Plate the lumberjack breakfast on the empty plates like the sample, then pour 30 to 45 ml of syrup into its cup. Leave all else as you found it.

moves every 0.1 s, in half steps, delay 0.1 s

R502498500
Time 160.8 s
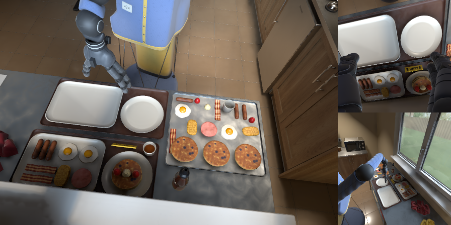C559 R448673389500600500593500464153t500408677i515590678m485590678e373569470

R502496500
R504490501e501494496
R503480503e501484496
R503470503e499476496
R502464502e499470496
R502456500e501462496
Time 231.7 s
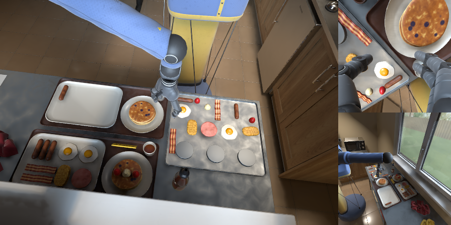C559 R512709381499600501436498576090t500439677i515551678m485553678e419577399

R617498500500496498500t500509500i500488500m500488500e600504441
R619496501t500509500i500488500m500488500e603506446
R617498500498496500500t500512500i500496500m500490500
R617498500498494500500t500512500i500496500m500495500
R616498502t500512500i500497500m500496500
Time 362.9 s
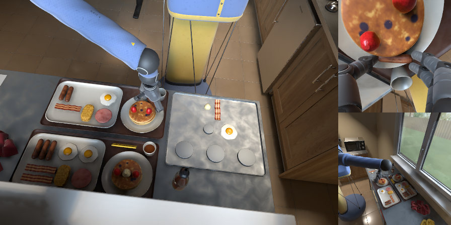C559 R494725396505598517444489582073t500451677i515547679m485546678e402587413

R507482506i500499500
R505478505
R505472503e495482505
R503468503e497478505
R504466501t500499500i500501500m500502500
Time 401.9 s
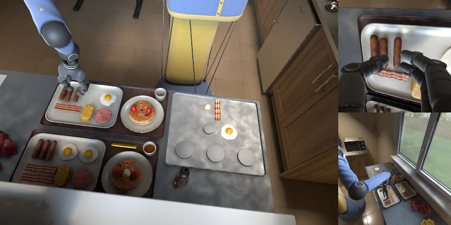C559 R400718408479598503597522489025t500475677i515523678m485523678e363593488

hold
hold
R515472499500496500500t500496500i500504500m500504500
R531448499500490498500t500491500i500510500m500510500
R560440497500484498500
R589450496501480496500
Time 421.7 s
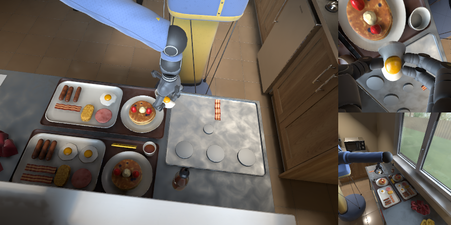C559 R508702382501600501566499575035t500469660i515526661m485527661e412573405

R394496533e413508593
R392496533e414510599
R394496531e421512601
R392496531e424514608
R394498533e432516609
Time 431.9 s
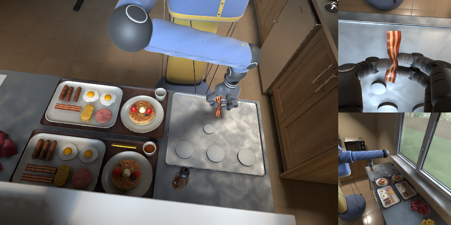C559 R578723391501600500599499487010t500482658i515514659m485514659e480597372

R502498502
R499482504500496500500t500500501i500500501
R493452503500492500500e485460501
R476426499500488500500e466438506
R449420497500484500500e437434514
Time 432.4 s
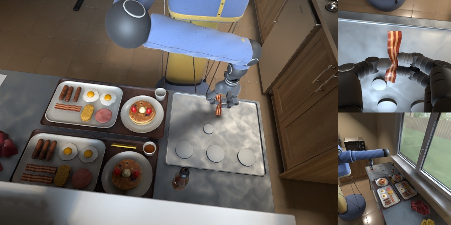C559 R577717391501600500600499491010t500482659i515514660m485514659e479593372

R423430497502480500500e411442523
R405446495502478500500
R395468494502478502500
R392484496500478502500
R393490494500476500500e388484548
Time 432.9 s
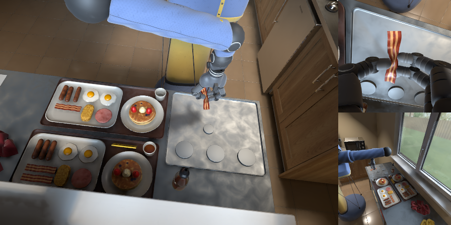C559 R554703390501600500599499510010t500482659i515514660m485514659e457580379

R392496496500474500500m500500501
R390496495500474502500
R388496495500474502500
R388496495502474502500e394494568
R390498495502474502500i500499500e399492571
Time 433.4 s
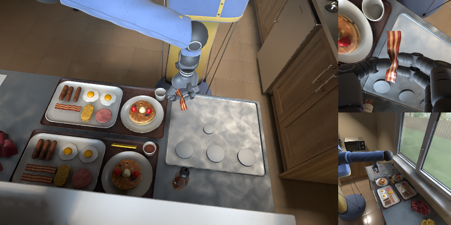C559 R525702388502600500594498533011t500482659i515514660m485515661e427577393

R393498494500472502500e405494575
R390498495500472502500e405498581
R390496495500472502500e411500584
R390498495500472502500e414502587
R391496493500472500500e425504587
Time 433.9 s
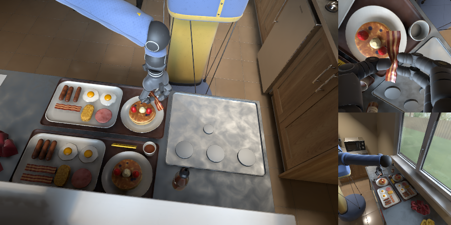C559 R495703386501600501583498556010t500482659i515514660m485515661e402575414

R390496495500472500500e430504589
R390498495500472502500e435506588
R391496493500472502500e444510584
R390496495500472502500e445510586
R391496493500472502500e450510583
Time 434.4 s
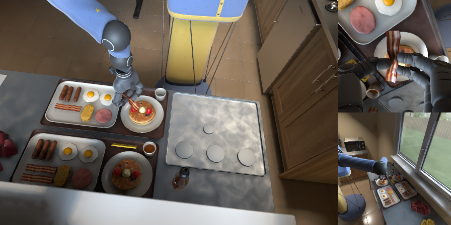C559 R465702384501600502566498575010t500482659i515514660m485515661e384576437

R390496495500474502500e457512578
R390498495500474502500e462512575
R390498495500474502500e467512570
R393496494500474502500e473514564
R391496493500474502500e476514560
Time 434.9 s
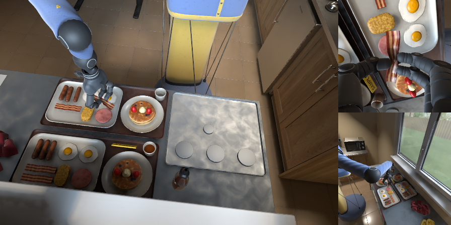C559 R436702382501600502546498589010t500482659i515514660m485515661e373579458

R390498495500476502500e479514557
R392500496500476502500e483512549
R390506495500476502500e487514540
R393516494500478502500e488514534
R399532495500480502500e494516519
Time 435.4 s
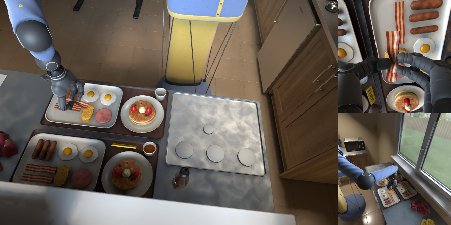C559 R406704381501600502525498597010t500482659i515514660m485515661e367582472

R419546496500482502500e496516507
R449554499497486503500e501522496
R475556500497490503500e502530490
R493552503e503532488
R500546500e500526490
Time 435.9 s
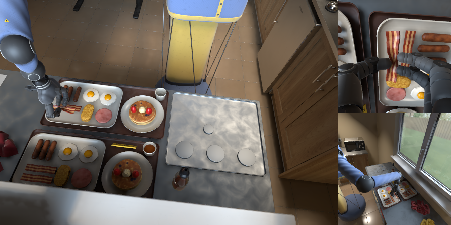C559 R390717380500600502512498599010t500482659i515514660m485515661e366587474

R503544503e503524488
R503538503
R503532503
R502518500
hold
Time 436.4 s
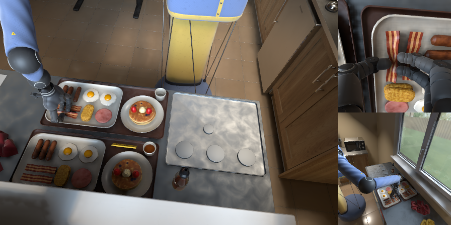C559 R390728380500600502512498599010t500482659i515514660m485515661e367592472

Ri500501500
R503496503t500496500i500506500m500505500
Rt500490501i500512500m500511500
Rt500489501i500513500m500513499
R502496500t500491500
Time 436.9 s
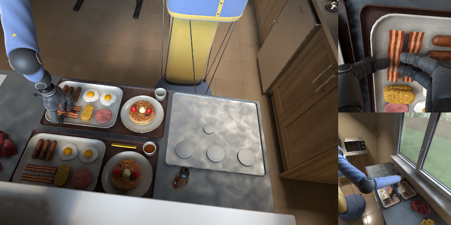C559 R390729380500600501512499599024t500475660i515522660m485522661e367592472

Rt500496500
Rt500499499
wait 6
R502494502
R502484502
R502470500
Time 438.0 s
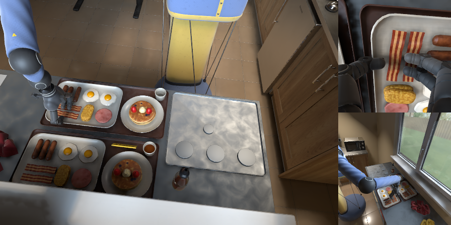C559 R390729380500600501512499599037t500470659i515528660m485529660e367592472

R504466501
R503478503
R502492502
hold
hold
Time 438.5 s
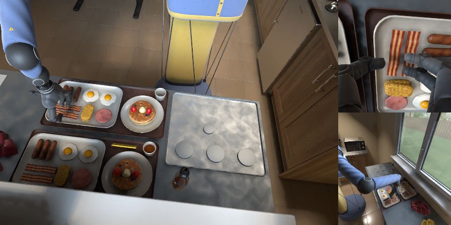C559 R390724380500600501512499599037t500470659i515528660m485529660e367591474

R502476502
R502458502
R502466502
R503486503
hold
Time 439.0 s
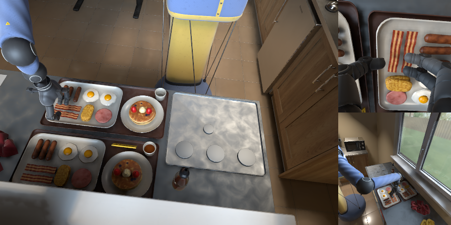C559 R390719380500600501512499599037t500470659i515528660m485529660e366591475

hold
Rm500500501
Rt500493507i500507507m500507507
R502496502t500476517i500526517m500526517
Rt500453519i500548518m500547518
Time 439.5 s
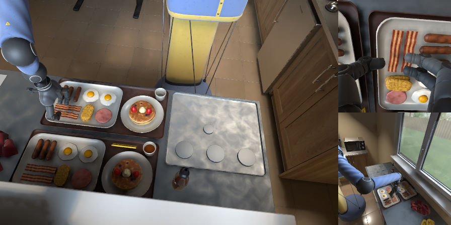C559 R390719380500600502512499599040t500468660i515530662m485531662e366591475

Rt500454511i500551509m500551509
Rt500465501m500534501
Rt500482497i500516498
Rm500505499
hold
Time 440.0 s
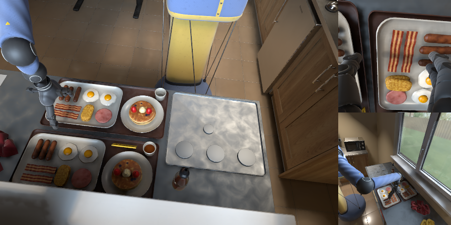C559 R390719380500600501512499599153t500411678i515589678m485589678e366591475

R504494501502502498500m500501500
R513484495507508495500
R523472489514518493500
R535470481518526492500
R544474477523528491500t500505500i500496500m500496500
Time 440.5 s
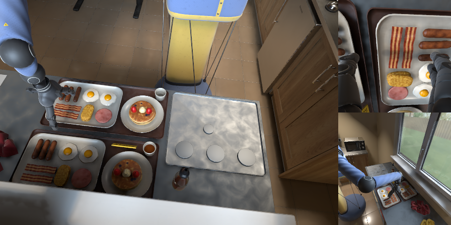C559 R392716378503600506518493598153t500408676i515590678m485591678e367590471

R547480476523530489500t500512500i500488500m500488500e531490417
R547482474523530489500t500512500m500488500
R547484476523530489500t500510500i500490500m500489500e537494418
R546488478523530489500t500507500i500490500m500489500e539490421
R544488477521530488500t500506500i500489500m500489500e540484425
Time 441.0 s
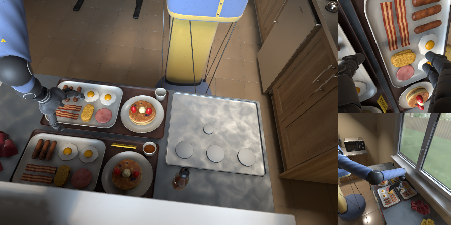C559 R404711372517596524542471586133t500422677i515578679m485577678e375587451

R545488475521530488500t500505500i500490500m500489500e541488427
R544488477523530489500t500506500i500490500m500491500e541496429
R544492479523530489500t500507500i500496500m500496500e540504435
R542490477521530488500t500508500i500496500m500497500e541502438
R542492479521530488500t500498500i500499500e538508443
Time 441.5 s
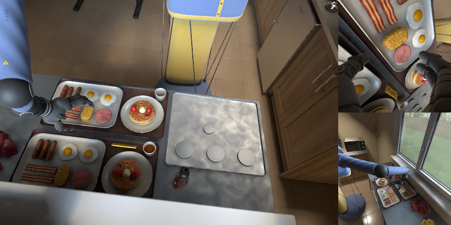C559 R416709366535587536559450564109t500431677i515563679m485562678e385584434

R544492479521530488500t500500501i500496500m500495500e539508445
R543496481523532489500t500503500i500499500m500499500e536516449
R541492481523532489500t500502500i500501500e535514453
R543492481523530489500t500505499i500498500m500498500e533518456
R543494481521530488500t500503499i500500499m500501499e528526465
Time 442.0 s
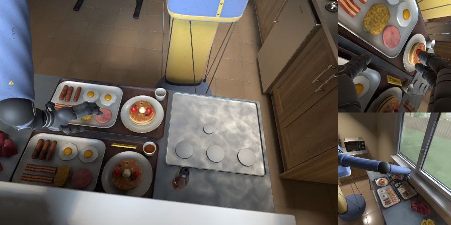C559 R427708360554574540567434533103t500435677i515561679m485560678e393585423

R543494481521532488500i500499500m500499500e520524476
R541492483521532488500m500502500
R542498485522530486500m500501500
R543496483522530486500e503542497
R543498483521532488500e490544510
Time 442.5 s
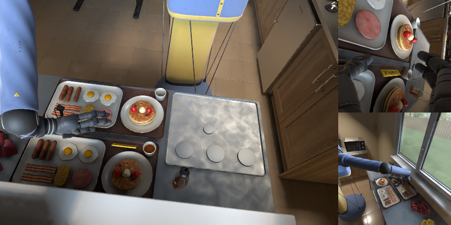C559 R439706354571560537564423500099t500438676i515560678m485560678e396591419

R545496484521532488500e485562521
R543494483521532488500e484574527
R544500486521532488500e477580538
R542498485521532488500
R542498485521532488500
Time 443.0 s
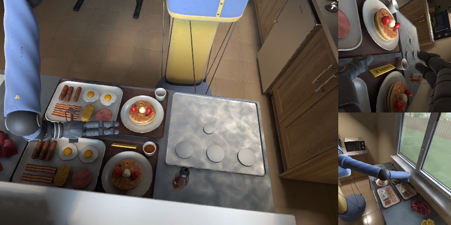C559 R450706348585545526552421467100t500438676i515560678m485560678e391606426

R540496485519530488500
R538496486517530488500
R538496486517528489500
R536498488517528489500e481556557
R538496486517528489500e483552558
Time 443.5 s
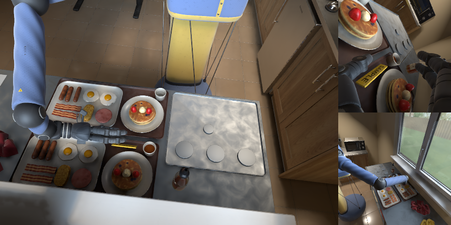C559 R460705344594533510533426442100t500438676i515560678m485560678e385624441

R538496486519528490500e489558557
R538496486519530490500e491564557
R539498484519530490500e495562558
R540498485519530490500
R545498484519532490500
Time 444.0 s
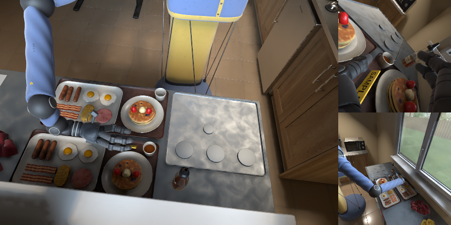C559 R469705339596525493511436424100t500438676i515560678m485560678e381638455

R547498482519532488500
R547496482519532488500
R548496480521534488500
R550496481521534488500
R549498483521534488500
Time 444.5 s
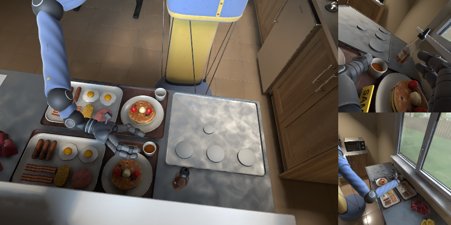C559 R481705333594520471483452414100t500438676i515560678m485560678e382652468

R550498481521534488500
R550498479521532488500
R552498479521532488500e520544519
R554500480521532488500e523544516
R554500480521534488500e528546513
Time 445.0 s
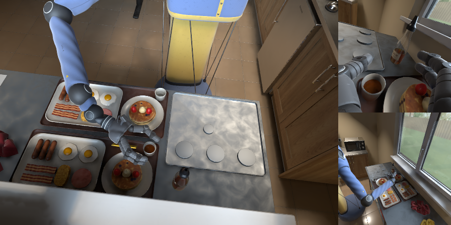C559 R493705327584519450455473415100t500438676i515560678m485560678e386664475

R554502480521532488500
R554504478521532490500
R548508478520530492500
R539510482516524491500
R525510489510516494500
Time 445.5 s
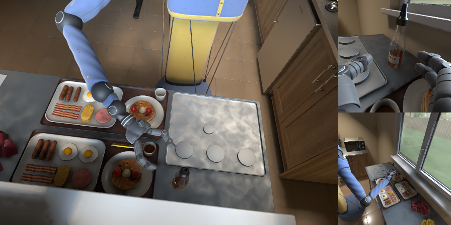C559 R505707320569523432431495428100t500438676i515560678m485560678e395676476

R513502497504508499500
hold
hold
R502498498
R513502487
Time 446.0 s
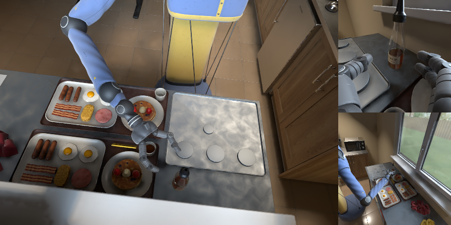C559 R508709319565525428426500433100t500438676i515560678m485560678e398680476

R525508471
R540516452
R546520443t500504500i500497500m500496500
R547516445t500512500i500489500m500488500e546522445
R539512456t500504500i500496499m500495500
